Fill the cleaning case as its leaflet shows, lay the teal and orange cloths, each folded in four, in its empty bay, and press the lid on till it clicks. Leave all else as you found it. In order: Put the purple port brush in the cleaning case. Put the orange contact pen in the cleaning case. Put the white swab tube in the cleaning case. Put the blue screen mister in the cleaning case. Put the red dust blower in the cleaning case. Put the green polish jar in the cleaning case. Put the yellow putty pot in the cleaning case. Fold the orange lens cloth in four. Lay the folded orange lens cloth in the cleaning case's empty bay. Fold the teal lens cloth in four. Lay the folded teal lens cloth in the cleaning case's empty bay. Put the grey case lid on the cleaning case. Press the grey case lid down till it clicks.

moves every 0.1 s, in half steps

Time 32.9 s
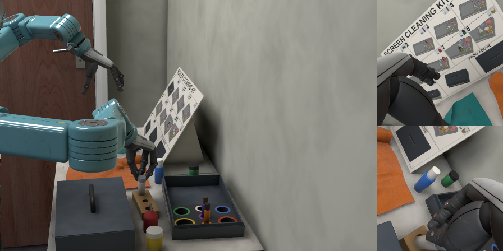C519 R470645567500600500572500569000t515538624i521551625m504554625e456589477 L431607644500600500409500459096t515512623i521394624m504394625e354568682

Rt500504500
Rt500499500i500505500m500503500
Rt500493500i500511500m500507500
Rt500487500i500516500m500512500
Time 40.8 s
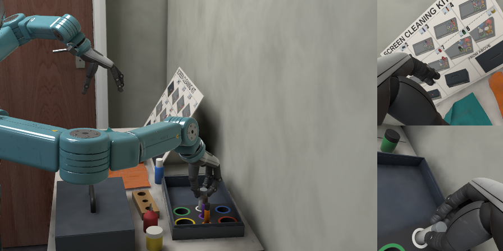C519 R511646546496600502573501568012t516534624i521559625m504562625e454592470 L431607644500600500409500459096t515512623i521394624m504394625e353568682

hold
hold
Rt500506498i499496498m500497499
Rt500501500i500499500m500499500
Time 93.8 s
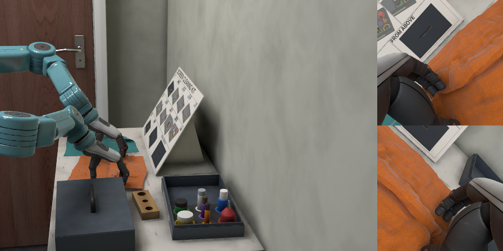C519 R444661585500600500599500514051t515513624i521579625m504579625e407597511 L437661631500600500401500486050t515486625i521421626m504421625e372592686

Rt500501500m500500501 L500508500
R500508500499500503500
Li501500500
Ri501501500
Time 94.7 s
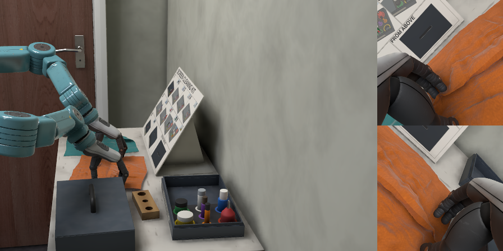C519 R444661585500600500599500514042t515517624i521575625m504574625e407597511 L438661631500600500401500486042t515483625i521425626m504426625e372592686

Ri500495500m500496500 Li500506500m500505500
Rt501505500i500495500m500496500 Lt501495500i500506500m500505500
Rt501505500i500495500m500496500 Lt501495500i500506500m500505500
Rt501505500i500495500m500496500 Lt501494500i500506500m500505501
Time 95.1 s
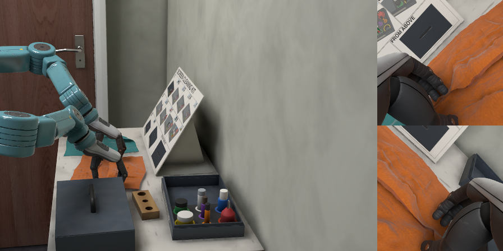C519 R444661585500600500599500514034t515521625i521570626m504570625e407597511 L438661631500600500401500486033t515479625i521431626m504432625e372592686

Rt500505500i500494500m500496501 Lt500494499i500506499m500505500
Rt500505500i500494500m500496501 Lt500494500i500507500m500505500
R499510498t500506500i500494500m500495500 Lt500494500i500506500m500505500
Rt500506500i500494500m500494500 Li500505500m500505500
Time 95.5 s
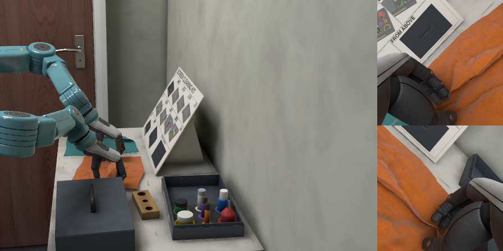C519 R444661585500600500599500514024t515526625i521564626m504564625e407597511 L438661631500600500401500486020t515473625i521438626m504438625e372592686

Rt500506500i500494500m500495500 Lt500494500i500507500m500505500
Rt500507500i500493500m500495500 Lt500494500i500506500m500505500
Rt500507500i500493500m500495500 Lt500493500i500506500m500505500
Rt500507499i500493499m500495500 Lt500493500i500508500m500505500
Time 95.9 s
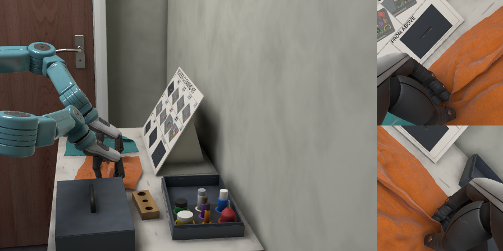C519 R444661585500600500599501514011t515532625i521557626m504558626e407597511 L438661631500600500401500486009t515467625i521444626m504443626e372592686

Rt500508499i500492499m500495500 Lt500493499i500508499m500506500
Rt500507499i500493499m500494500 Lt500493499i500508498m500506499
Ri500494500m500495500 Lt500493499i500507498m500506499
Rt501506500i500495499m500495500 Lt500498499m500504499
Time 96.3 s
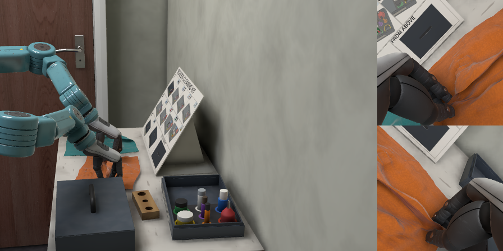C519 R444661585499600500599501514001t515536625i521551626m504552626e407597511 L438661631500600500401500486001t515464625i522448626m504448626e372592686

Rt501501500m500495500 Lt501491497i499507497
Rt501505498m500498499 Lt502483494i498512495m501506497
Rt501514496i499490497m500496498 Lt502477492i498515494m501507496
Rt502521493i498487495m500494497 Lt502477492
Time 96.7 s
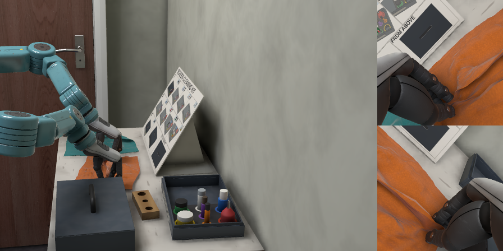C519 R444661585499600500599501514000t514536625i522550625m504551626e407597511 L438661631500600500401500486000t515464625i526451625m505448626e372592686

Rt503523492i498485494m501493497 Li496514494
R499508498 L498508501i493510496
R499500498 L498498501
R499490498t505523492 L499488503i495512495
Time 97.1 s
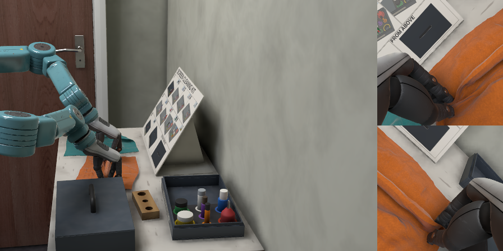C519 R444660585499600499599501514000t512536625i517550625m505550625e407597511 L437660631499600500401499486000t514464625i522451625m505448626e372592686

R501480497 L501480502
R502478499 L500478500i499514494
R500486500 L500486500
hold
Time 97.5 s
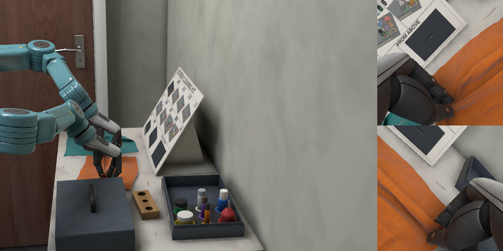C519 R444657585499600499599501514000t512536625i517550625m505549625e407595510 L437657632500600500401500486000t513464625i522451625m505448626e371590686

hold
hold
R502484499 L500482500
R501462497 L500462500e497474504
R501436497 L499436503e496458505
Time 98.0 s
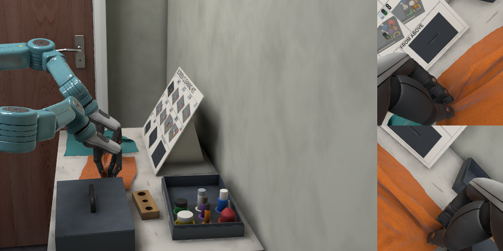C519 R444653585499600499599501514000t512536625i517550625m505549625e407593510 L437653632500600500401500486000t514464625i522451625m505448626e371588687

R498418496e498452492 L498420505e491454509
R495408496e497448490 L494408506e487452509
R486408494e494450489 L483408502e485452510
R460424490 L458424498e479456516
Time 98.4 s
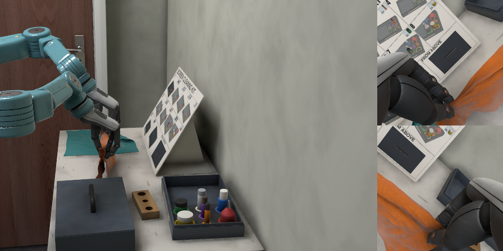C519 R443635584499600500599501514000t512536625i517550625m505549626e406583508 L436634632500600500401500486000t514464625i522451625m505448626e369578689

R434442488 L433442493
R415464487 L416464491
R417484486 L417484490
R461516491498500508500 L460518497500498509500
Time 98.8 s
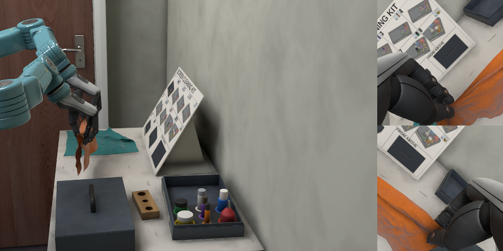C519 R427626581499600500599501514000t512536625i517550625m505549626e405578504 L420626630500600500401500486000t514464625i522451625m505448626e363572693

R511544499498500517500 L511544503498500517500
R548554506497500520500 L548552508498500522500e522522481
R566546508497500520500 L563546511497500520500e528520471
R570536508497500520500 L570536512497500520500
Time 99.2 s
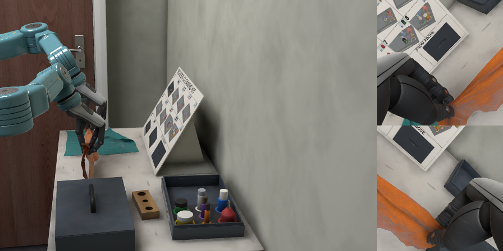C519 R433634582487599498598513514000t512536625i517550625m505549625e406583506 L426634631487599498402487486000t514464625i522451625m505448626e367576690

R573536508496500518500 L573536513497500520500
R570542508498500517500e509516538 L570540512498500517500
R566548508497500515500 L566548512499500514500
R560554506498500513500 L560554511498500513500
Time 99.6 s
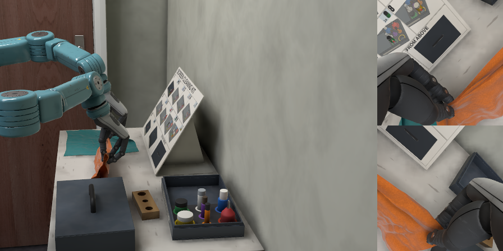C519 R447642584474596496595527514000t512536625i517550625m505549625e408587515 L440642633474596496405474486000t514464625i522451625m505448625e374582681

R557560505498500513500 L556560511499500512500
R555562505499500510500 L553564510500500509500
R548560506498500505500 L549562510501500506500
R538552502499500503500 L539550509499500503500
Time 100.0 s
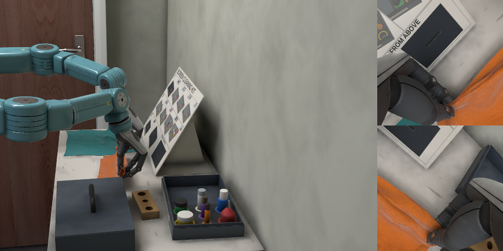C519 R458653586466594495593535514000t512536625i517550625m505549625e409594525 L451653634466594495407466487000t514464625i522451625m505448625e380591669

R528538501 L526538506501500502500
R515522499 L514522504
hold
R503506496
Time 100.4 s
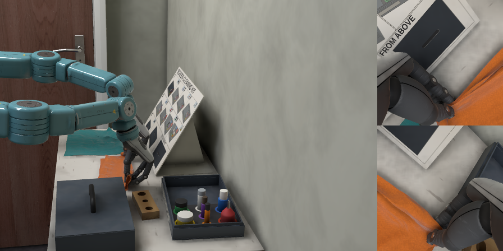C519 R461658586465594495593535514000t512536625i517550625m505549625e409596529 L454658635466594495407465487000t514464625i522451625m505448625e382594663

L499504503500500500500
Rt505522492 Li497512495
R504504498t504514495i503493497m499502498 L502504504t503484494i498506497m500503498
R504502498t503498498i503508500m499515500 Lt502497498i500494500m500494500
R504502498t502486499i503521500m499523500 L505502504t502505499i502485501m500489500
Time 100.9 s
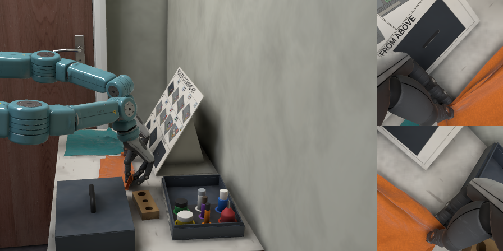C519 R461658586466594495593535514001t514537624i520552625m504554625e409596529 L454658635465594495407465487001t513465625i520450625m504446625e382594663

R504500498t501482500i502525500m500521500 Lt502507500i501482501m500488500
R507496501i501518500m500512500 L507496501t501508500i500487499
R513488502t500494500i500506500m500504500 L512488501t500504500i500496499m500497500
R513476502 L513474500t500501500
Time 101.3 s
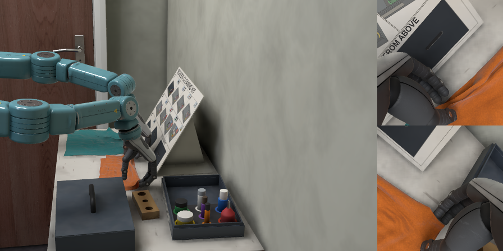C519 R463657586466594495593535513038t515520624i521574625m504573625e408596531 L456657636465594495407465487021t515471624i521434625m504435625e382594661

R513464502i500499500 L512464501i500502500
R506458503 L507458501
R500462504500498500500 L503454501
R493474508502488499500 L499436503
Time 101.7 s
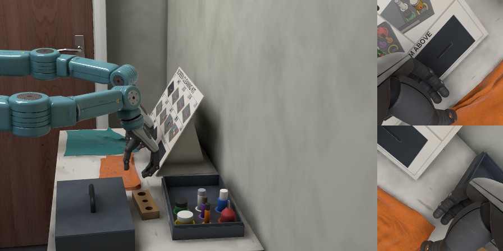C519 R464649587466594495593535514039t515520624i521573625m504574625e409592532 L458648636465594495407465487020t515471624i521436625m504435625e383590659

R491486512505474497500 L497416504499500498500e496450514
R488496516507466496500e501496481 L491414509501500490500e487444543
R486500517509466495500 L484422513504500482500e475448568
R485500519508466493500 L477448521504500473500
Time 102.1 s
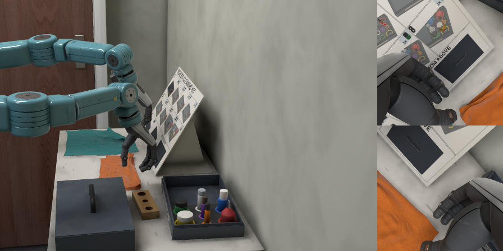C519 R462647590470595492588531535039t515520624i521573625m504574625e409592529 L456631637472596496405472486020t515471624i521436625m504435625e380580667

R484500517506464494500 L473472521503500469500
R485500519507464496500 L473492521505500468500
R485500519507466496500 L475500518504500470500
R484500517509466495500 L481510510501500481500
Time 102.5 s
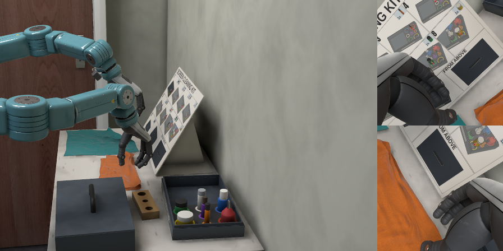C519 R459647594476596489577526558039t515520624i521573625m504574625e409593527 L452628642496600500401496485020t515471624i521436625m504435625e371576684

R484500517509464495500 L488516507500500491500
R486500517506464494500 L496514502
R484500517506464494500
R484500517509464495500
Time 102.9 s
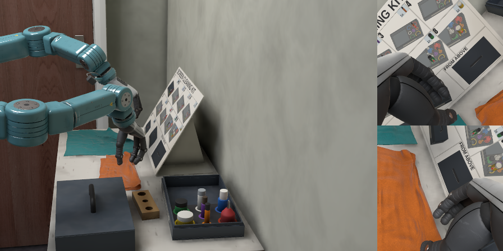C519 R457647597482598489562520576039t515520624i521573625m504574625e409596525 L450630643500600500401500485020t515471624i521436625m504435625e370578687

R484500517509466495500
R486500517507466496500
R484500517507464496500
R484500517506464494500
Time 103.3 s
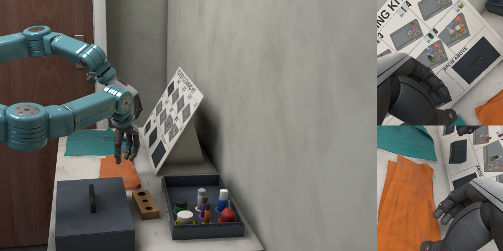C519 R453647601489599491538513592039t515520624i521573625m504574625e408599526 L450630643500600500401500485020t515471624i521436625m504435625e370578687

R484500517506464494500e499506510
R484500517507466496500e499504512
R486502517509466495500e499506512
R486502517509464495500
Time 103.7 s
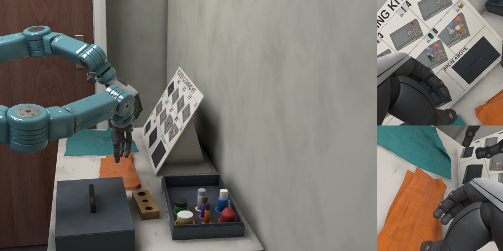C519 R450647605495600494513506599039t515520624i521573625m504574625e408600528 L450630643499600500401499485020t515471624i521436625m504435625e370578687

R486502517506464494500
R489504513506466494500
R491506509507472496500
R492516507504482498500
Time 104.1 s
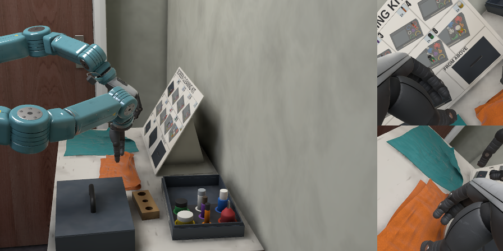C519 R448648608499600499489501599039t515520624i521573625m504574625e408602532 L450630643499600500401499485020t515471624i521436625m504435625e370577687

R493524508
R497518506
hold
hold
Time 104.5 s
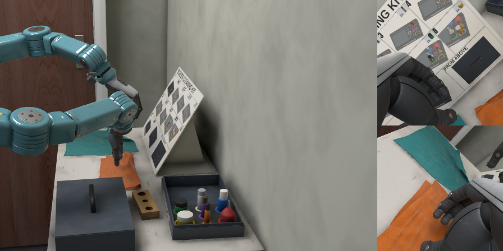C519 R447652609499600499486501599039t515520624i521573625m504574625e407604533 L450630643499600500401499485020t515471624i521436625m504435625e370577687

hold
L494514501501500493500t500506500i500493500m500494500
L487532500502500487500t500509500i500490500m500491500
L477554499503500480500
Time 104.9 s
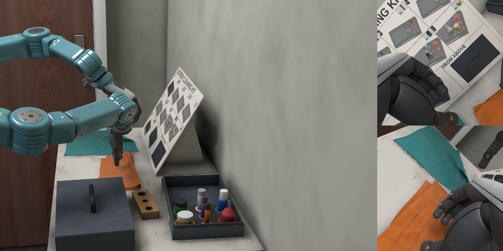C519 R447652609499600499486501599039t515520624i521573625m504574625e407604533 L449634643506600501401506485033t515477624i521429625m504429625e369579689

L472570499505500475500t500505500e483534527
L469580497504500470500e484544525
L470578496504500473500
L478562496502500478500
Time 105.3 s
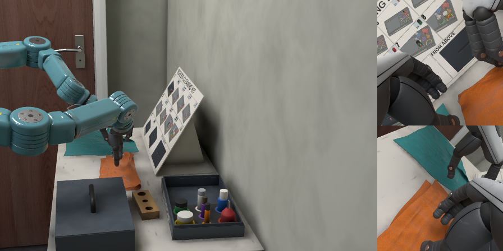C519 R447652609499600499486501599039t515520624i521573625m504574625e407604533 L443651642525597504404525486039t515480624i521426625m504426625e365588694

L486544499502500483500
L493532499
L496528500
L500524500
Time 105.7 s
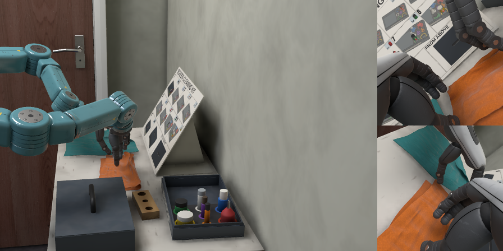C519 R447652609499600499486501599039t515520624i521573625m504574625e407604533 L442657642531595504406531486039t515480624i521426625m504426625e364595695

L500522500
L500512500
hold
hold
L497506499
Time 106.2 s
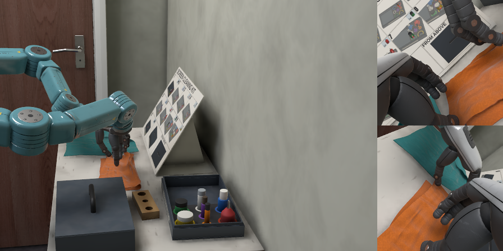C519 R447652609500600499486501599039t515520624i521573625m504574625e407604533 L442659642531595504406531486038t515479624i521426625m504426625e364597694

L492504498t501502500
L488504495e501496502
L482504492
L479502491t501504501
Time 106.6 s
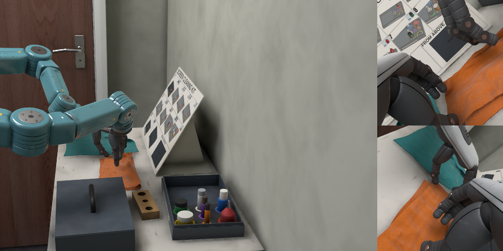C519 R447652609499600499486501599039t515520624i521573625m504574625e407604533 L439659641531595504406531486036t515477624i521426625m504426625e365596695

L479502491t501505501
L482502492t501506501
L485504492
L491504496t501506501
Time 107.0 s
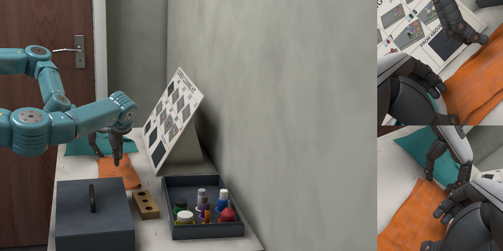C519 R447652609500600499486501599039t515520624i521573625m504574625e407604533 L436659639531595504406531486037t515478624i521426625m504426625e364597695

hold
Lt500507501
hold
L499502498
R501500502500498500500 L499486498
R499500503500496500500 L499464498t500507500
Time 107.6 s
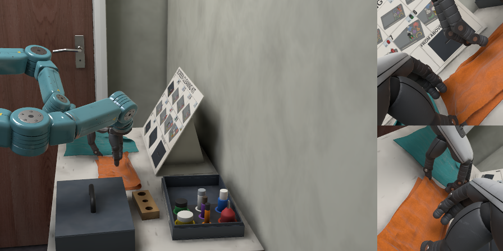C519 R447652609499600499485501599039t515520624i521573625m504574625e407604533 L435658639530595504406531486041t515483625i521426625m504426625e364597695

L500430500t500501500e497456506
L498408501t500497499e493440508
R500500500 L498394501501500502500t500495499e490436510
L498398501499500507500t500496500e489438508
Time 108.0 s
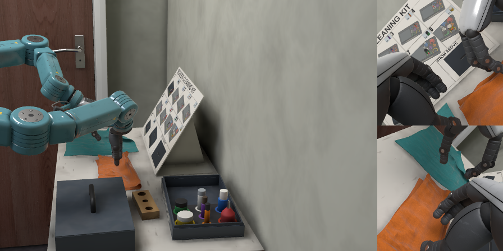C519 R447651609500600499484501599039t515520624i521573625m504574625e407604534 L435640639530595504406531486041t515482624i521426625m504426625e363586697

L498420501497500520500
L498448501497500531500
L496476502494500535500
L496494502495500532500
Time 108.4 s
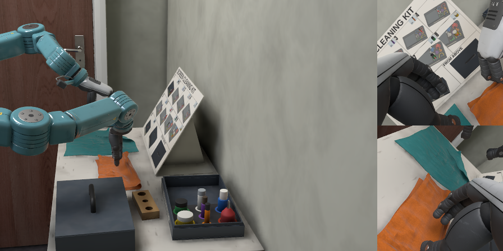C519 R447652609500600499484501599039t515520624i521573625m504574625e407604534 L434628639512599502402512485039t515480625i521426625m504426625e362576696

L496508500496500522500
L497516499498500513500
hold
hold
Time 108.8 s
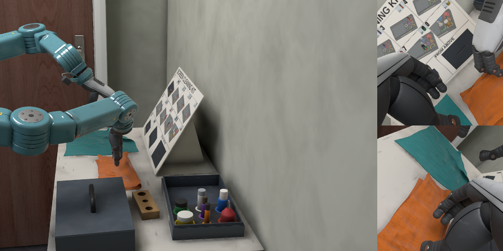C519 R447652610500600499484501599039t515520624i521573625m504574625e407604534 L433630639500600500401500485039t515480625i521426625m504426625e363577695

hold
R499512507500494500500
R498526513502488499500
R496534518502484499500
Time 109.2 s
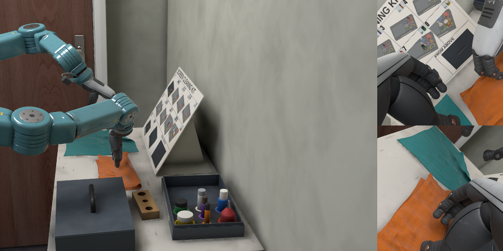C519 R447654611500600499480500598039t515520624i521573625m504574625e407605537 L433630639500600500401500485039t515480625i521426625m504426625e363577695

R497536515500484500500
R497534511499490498500
R498528505
hold
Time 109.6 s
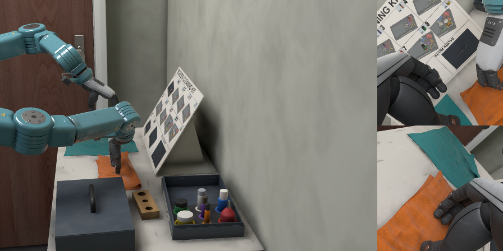C519 R446661613500600500472500596038t515520624i521573625m504573625e405607543 L433630639500600500401500485039t515480625i521426625m504426625e363577695

R502508499
L500502500
hold
Rt500503500i500498500m500498500
Rt500505500i500496500m500496500
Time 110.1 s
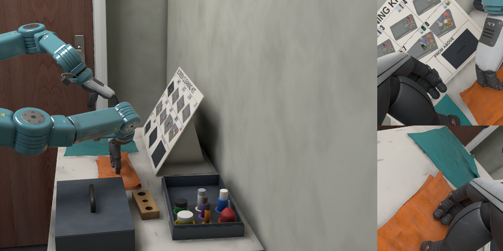C519 R446661614501600500472500596038t515520624i521573625m504573625e405607543 L432630639501600500401501485039t515480625i521426625m504426625e363577695

hold
Ri500496500m500496500
Rt500504500i500496500m500496500
Rt500504500i500496500m500496500
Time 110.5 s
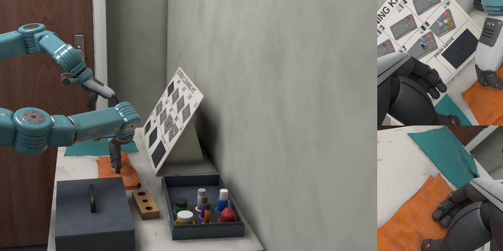C519 R446661614501600500472500596031t515523624i521569625m504568625e405607543 L432630639501600500401500485039t515480625i521426625m504426625e363577695

Rt500504500i500495500m500496500
Rt500505500i500495500m500496500
R501508497t500505500i500495500m500496500
Rt500505500i500494500m500496500
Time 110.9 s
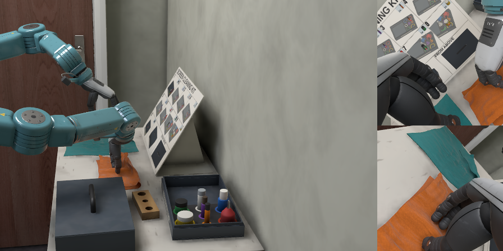C519 R446661614501600500472500596024t515526625i521566626m504564625e405607543 L432630639501600500401501485039t515480625i521426625m504426625e363577695

Rt500505500i500494500m500496500
Rt500506500i500494500m500495500
Ri500493499m500495500
Rt500506499i500493499m500495500
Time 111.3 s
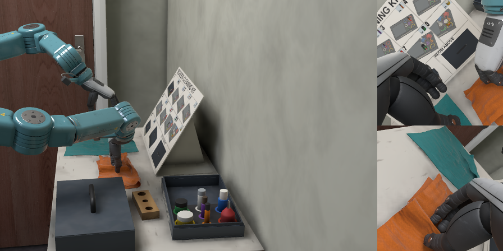C519 R446661614501600500472500596013t515531625i521560626m504558625e405607543 L432630639501600500401501485039t515480625i521426625m504426625e363577695

Rt500506499i500493499m500495500
Rt500506500m500495500
Ri500495500m500495500
Rt500503500i500495500m500495500
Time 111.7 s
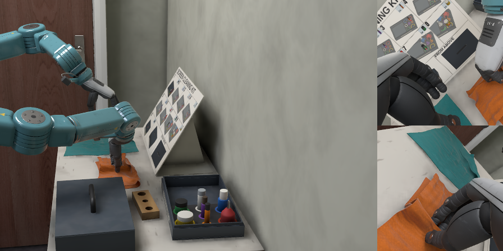C519 R446661613501600500473501596004t515535625i522554626m504553626e405607543 L432630639501600500401501485039t515480625i521426625m504426625e363577695

Rt500500499i500495500m500495500
Ri499493498m500495499
Rt501510497i499495498m500497498
Rt502518495i499492496m501497497
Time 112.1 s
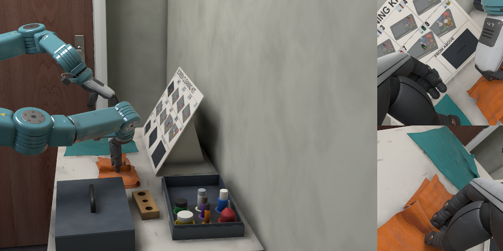C519 R446661614501600500472500596002t515533625i521550625m504549626e405607543 L432630639501600500401500485039t515480625i521426625m504426625e363577695

R501506497t502524493i499489495m501495497
R501498497
R499488498
R500480500t502521492
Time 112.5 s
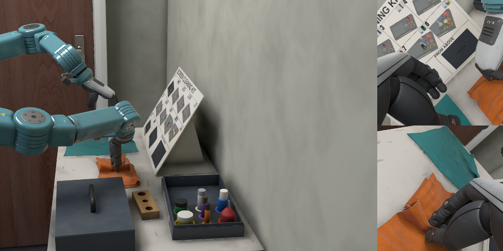C519 R446660613501600499473501596000t515536625i523551625m504552626e405607542 L433630639500600500401500485039t515480625i521426625m504426625e363577695

R500478500t502521492m500492496
R500486500i497488495
hold
hold
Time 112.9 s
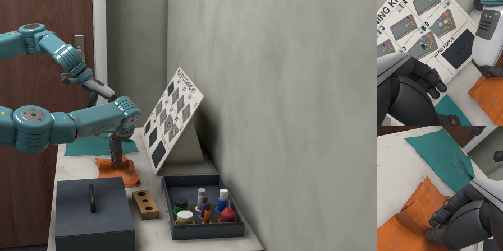C519 R446657613501600499473501596000t515537625i522551626m504551626e406606542 L433630639501600500401500485039t515480625i521426625m504426625e363577695

hold
hold
R500486500
R500470500
R500444500
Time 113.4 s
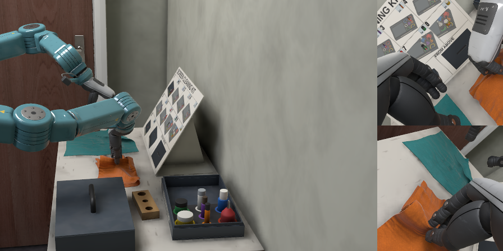C519 R446652613501600499473501596000t515537625i522551626m504551626e406604541 L433630639500600500401500485039t515480625i521426625m504426625e363577695

R500426500e508456493
R500412500
R500408500
R500426500
